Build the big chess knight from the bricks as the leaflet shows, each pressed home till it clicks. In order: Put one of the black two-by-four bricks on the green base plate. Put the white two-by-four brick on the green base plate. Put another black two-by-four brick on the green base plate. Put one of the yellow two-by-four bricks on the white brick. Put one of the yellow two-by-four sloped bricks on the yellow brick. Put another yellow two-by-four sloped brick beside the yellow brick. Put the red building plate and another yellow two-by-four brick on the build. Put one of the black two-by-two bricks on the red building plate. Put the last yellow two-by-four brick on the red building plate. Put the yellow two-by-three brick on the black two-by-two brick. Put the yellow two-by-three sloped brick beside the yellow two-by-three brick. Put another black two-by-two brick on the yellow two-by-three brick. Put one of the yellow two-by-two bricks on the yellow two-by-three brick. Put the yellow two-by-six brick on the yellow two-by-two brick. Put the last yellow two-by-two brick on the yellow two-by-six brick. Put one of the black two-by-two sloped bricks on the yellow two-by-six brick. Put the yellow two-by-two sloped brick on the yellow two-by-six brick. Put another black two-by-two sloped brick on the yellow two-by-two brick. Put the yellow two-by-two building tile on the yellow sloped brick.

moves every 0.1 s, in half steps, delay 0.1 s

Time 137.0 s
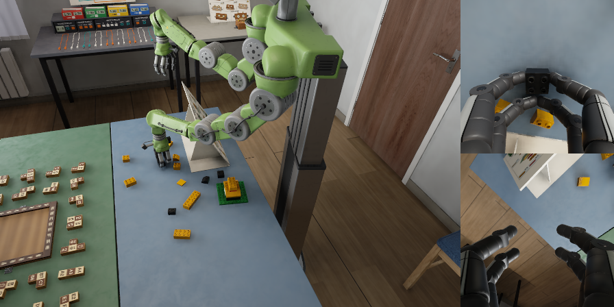C541 R422690633500600500458500409053t519465646i518535647m482534646r482465647e484652594 L424767543500600500454500589026t518521646i518479646m482494641r482506641e485685499

L503496497t500490497i500514496m500498502r500502502
Lt500493498i500510498m500495503r500505503
Lt500494498i500508498m500494502r500507502
Lt500495499i500506499m500493503r500507503
Lt500497499i500506499m500493502r500506502
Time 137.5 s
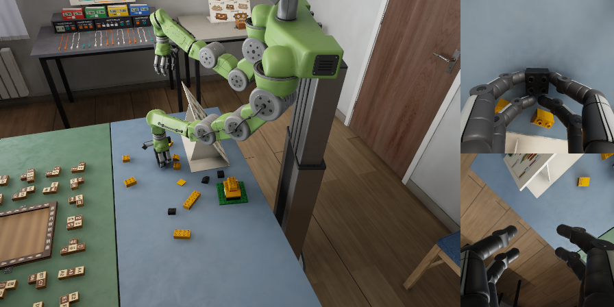C541 R422690633500600500458500409053t519465646i518535647m482534646r482465646e484652594 L424766542500600500454500589027t518521646i518478647m482489644r482511644e485685499

L503496497t500491497i500514496m500503499r500497499
L503490497t500482493i500526489m500517492r500483492
L503486497t500474488i500537481m500528484r500472484
L503484497m500523487r500477487
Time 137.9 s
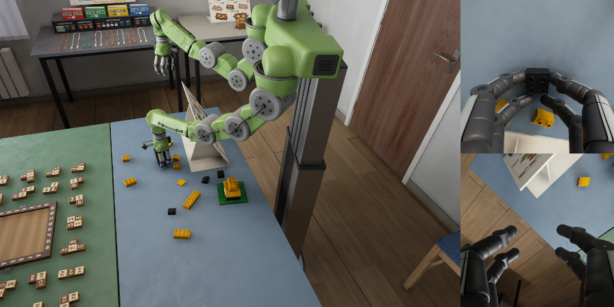C541 R422690633500600500458500409053t519465646i518535647m482534646r482465647e484652594 L424765542500600500454500589026t518521646i518479647m482494642r482506642e486686499

L503486499t500473488i500537481
Lm500519490
hold
hold
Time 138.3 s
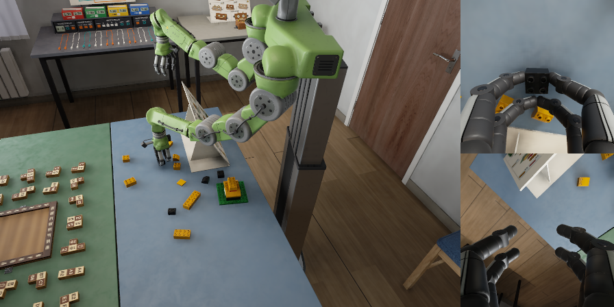C541 R422690633500600500458500409053t519465646i518535647m482534646r482465646e484652594 L424764542500600500454500589025t518520646i518479646m482495641r482505641e486686498

hold
B499497506
B498492518
B496485531
L503498499 B495480543
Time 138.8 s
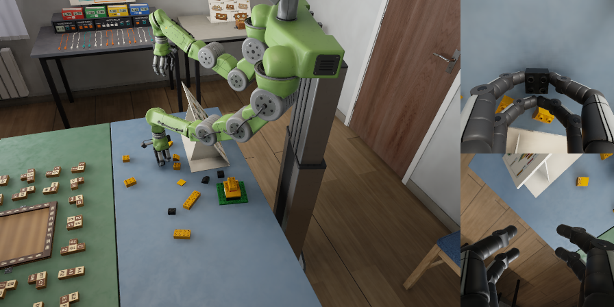C541 R419690630500600500461500408053t519465646i518535647m482534646r482465646e481652593 L423764540500600500451500587025t518520646i518479646m482495641r482505641e488686498

B494475554
B493470564
B492466571
B492464576
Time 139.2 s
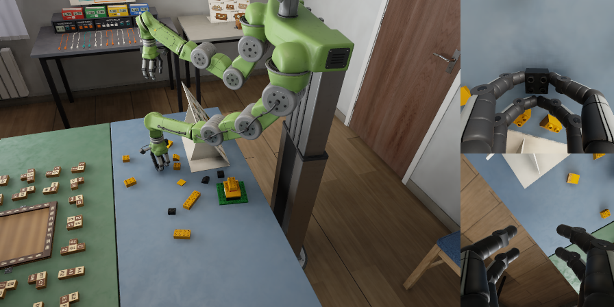C541 R404690618500600500476500403053t519465646i518535647m482534646r482465647e470652591 L423764530500600500437500578025t518520646i518479646m482495641r482505641e493686499

B492463579
B492463580
B492463579
B492464576
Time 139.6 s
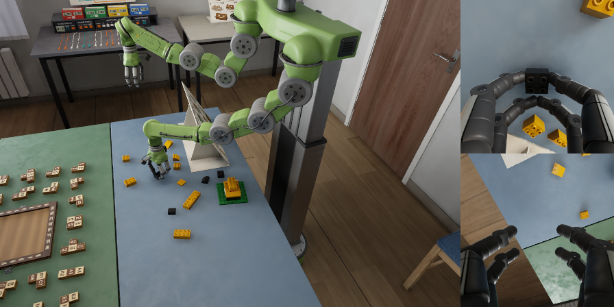C541 R386690597501600500499500400053t519465646i518535647m482534646r482465646e457652586 L425764515500600500421500562025t518520646i518479646m482495641r482505641e501686501

B492467570
B493471562
B494476553
B495481542
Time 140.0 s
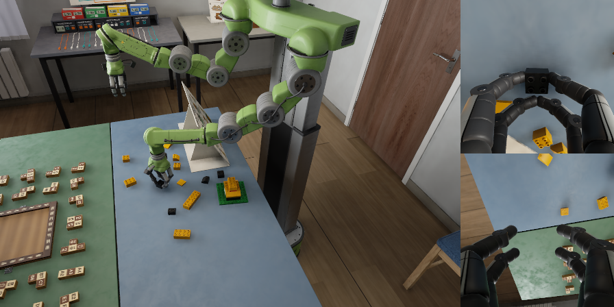C541 R375690576501600500518500402053t519465646i518535647m482534646r482465646e448652579 L429764503500600500411500545025t518520646i518479646m482495641r482505641e506686504

B497487529
B498493516
hold
hold
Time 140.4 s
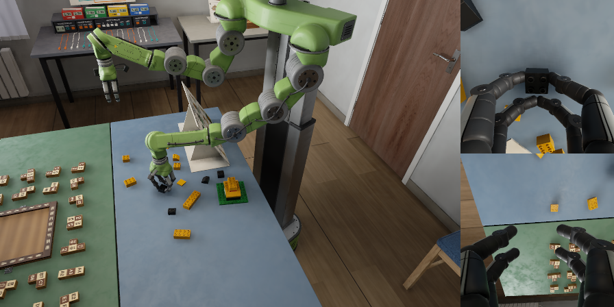C541 R372690567501600500526500403053t519465646i518535647m482534646r482465647e445652576 L432764498500600500408500539025t518520646i518479646m482495641r482505641e508686505

hold
hold
hold
hold
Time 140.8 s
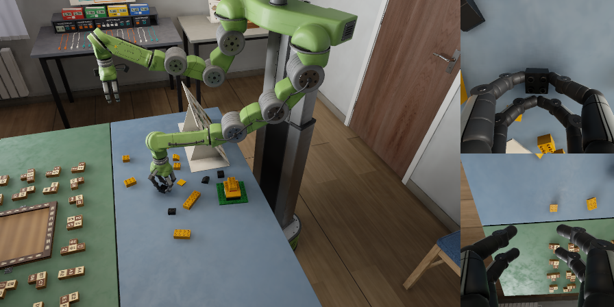C541 R373690567500600500526500403053t519465646i518535647m482534646r482465647e445652577 L432764498500600500408500539025t518520646i518479646m482495641r482505641e508686505

hold
hold
hold
L524482504500496500500
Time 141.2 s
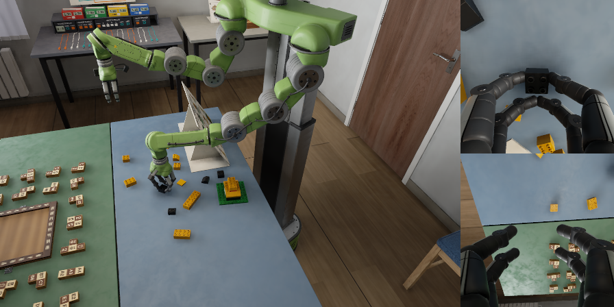C541 R372690567500600500526500403053t519465646i518535647m482534646r482465647e445652577 L432764499500600500408500539025t518520646i518479646m482495641r482505641e508686505

L550468508500490500500
L584460513500484500500
L611458520500478500500
L627460524501474498500
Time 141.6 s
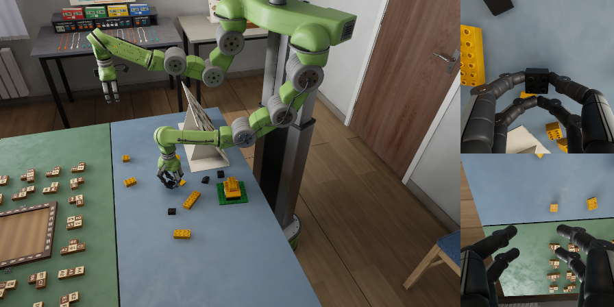C541 R372690567501600500526500403053t519465646i518535647m482534646r482465647e445652577 L446756501499600500404499529025t518520646i518479646m482495641r482505641e525696506

L630464522501474498500
L628468522501474496500
L627472524501472496500
L627474524501472496500
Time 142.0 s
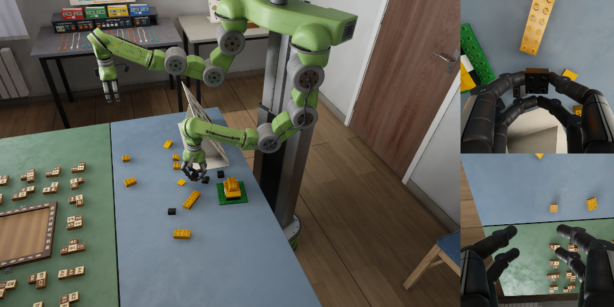C541 R373690567501600500526500403053t519465646i518535647m482534646r482465647e445652577 L472749506498600500401498510025t518520646i518479646m482495641r482505641e549702509

L630474522499474496500
L625478523499474496500
L614484519501476498500
L590492515501482498500
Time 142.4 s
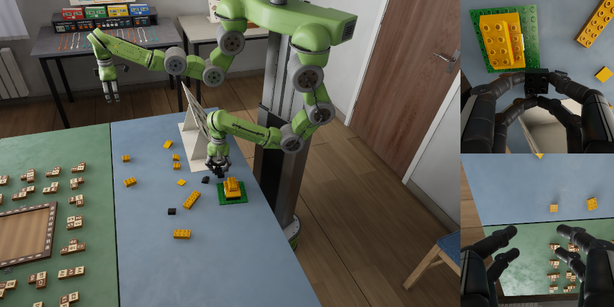C541 R373690567501600500526500403053t519465646i518535647m482534646r482465647e445652577 L497744510498600500400498492025t518520646i518479646m482495641r482505641e572703509

L564500511501488496500
L534504507
L514502503501498498500
hold
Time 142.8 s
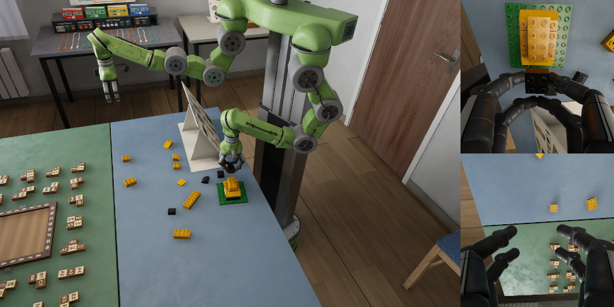C541 R373690567501600500526500403053t519465646i518535647m482534646r482465646e445652577 L505744511499600500401499486025t518520646i518479646m482495641r482505641e580702509

hold
hold
hold
L502502501
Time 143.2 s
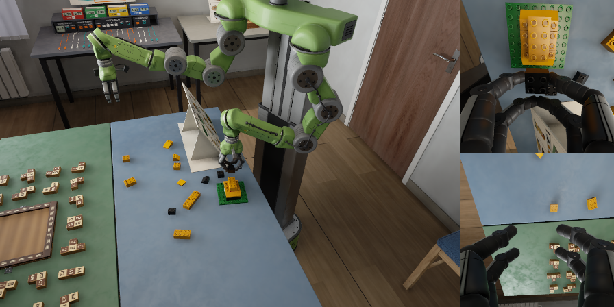C541 R373690567500600500526500403053t519465646i518535647m482534646r482465646e445652577 L505744511500600500401500486025t518520646i518479646m482495641r482505641e580702509

L502502501
hold
hold
hold
L504504487
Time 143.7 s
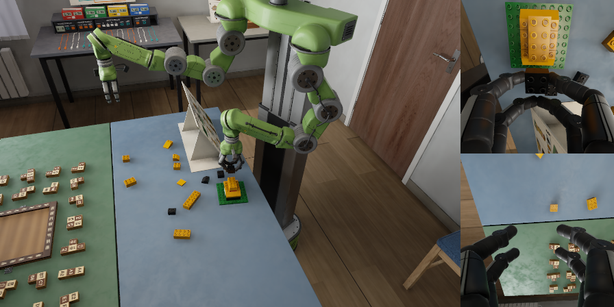C541 R372690567500600500526500403053t519465646i518535647m482534646r482465647e445652577 L505745511500600500401500486025t518520646i518479646m482495641r482505641e580702509

L504508474500498500500
L504510474
L504508482
L503508491
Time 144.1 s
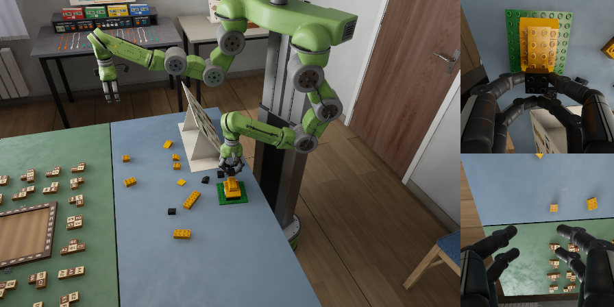C541 R373690567500600500526500403053t519465646i518535647m482534646r482465646e445652577 L506746507500600500401500485025t518520646i518479646m482495641r482505641e581703510

L501508496
L503508499
L502506501
L502504501
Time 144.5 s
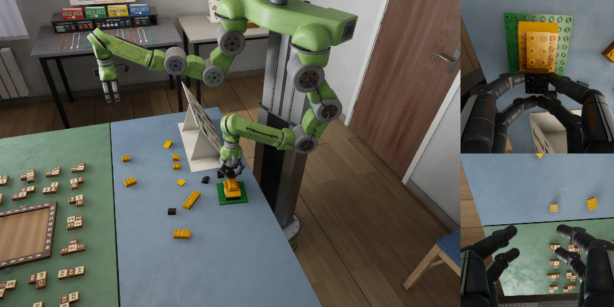C541 R373690567500600500526500403053t519465646i518535647m482534646r482465647e445652577 L506748506500600500401500485025t518520646i518479646m482495641r482505641e581703510

hold
hold
hold
L504506499
L504512499
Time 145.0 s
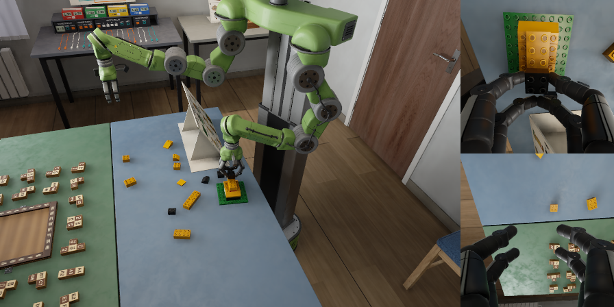C541 R373690567500600500526500403053t519465646i518535647m482534646r482465647e445652577 L505748506500600500401500485025t518520646i518479646m482495641r482505641e581704510

L504514499
L504516499
L506514500
hold
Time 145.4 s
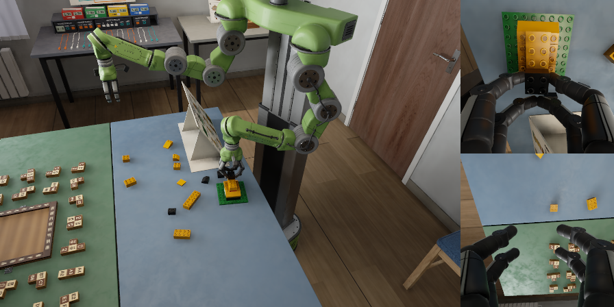C541 R373690567500600500526500403053t519465646i518535647m482534646r482465647e445652577 L505750506499600500401499485025t518520646i518479646m482495641r482505641e581704510

hold
hold
L504504499t500481492i500529488m500514492r500485492
L504496499t500493498i500511497m500505498r500495498
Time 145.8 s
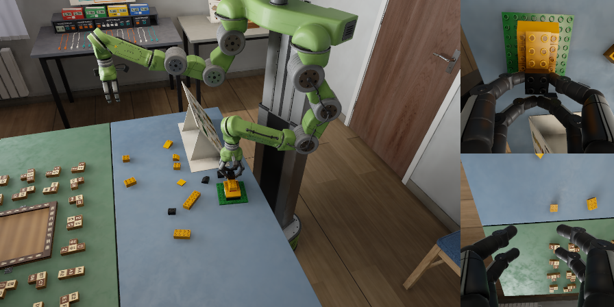C541 R373690567500600500526500403053t519465646i518535647m482534646r482465647e445652576 L505750506499600499401499485025t518520646i518479646m482495641r482505641e581704510

L503496499t500501500i500500501m500499500r500501500
Lt500501500i500499500m500499500r500501500
L502498501t500501500i500499500m500499500r500501500
Lt500502500i500498500m500498500r500502500
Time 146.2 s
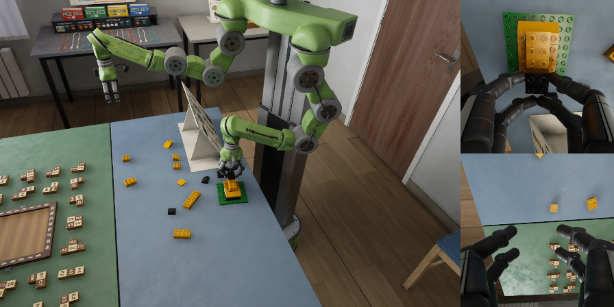C541 R373690567500600500526500403053t519465646i518535647m482534646r482465647e445652577 L506749506500600500401500485030t518523647i518477647m482493642r482508642e581704510

Lt500501500i500499500m500499500r500501500
Lt500507499i500493499m500488502r500513502
L503498499t500512500i500488500m500478504r500521504
Lt500515500i500485500m500474504r500526504
Lt500509500i500491500m500480502
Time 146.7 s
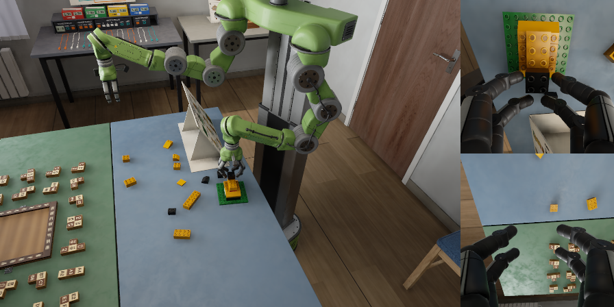C541 R373690567501600500526500403053t519465646i518535647m482534646r482465647e445652577 L506749506500600500401500485047t518532646i518469647m482479645r482521645e581704510

Lt500504500m500488501r500512501
hold
hold
L502498501m500498500
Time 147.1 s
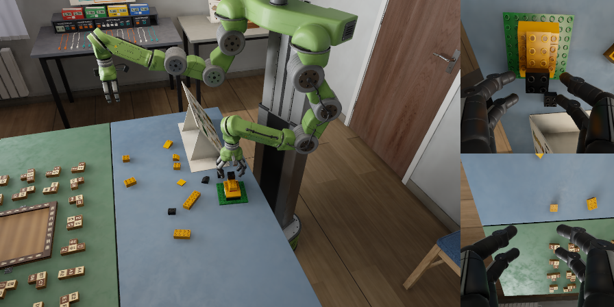C541 R373690567500600500526500403053t519465646i518535647m482534646r482465646e445652577 L506749506500600500401500485060t518538646i518462647m482463646r482537646e581704510

L502482501r500501500
L501462498
L491452482500490500500
L479456463500478500500
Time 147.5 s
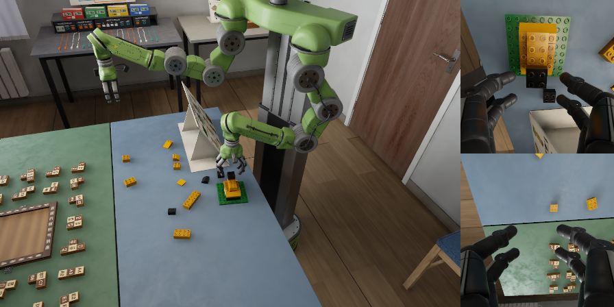C541 R373690567500600500526500403053t519465646i518535647m482534646r482465647e445652577 L505743505500600500401500483060t518538646i518462646m482462646r482537646e579701510

L458476435500462500500e443486500
L443498411500450500500
L436514401500442500500
L435520398498440499500
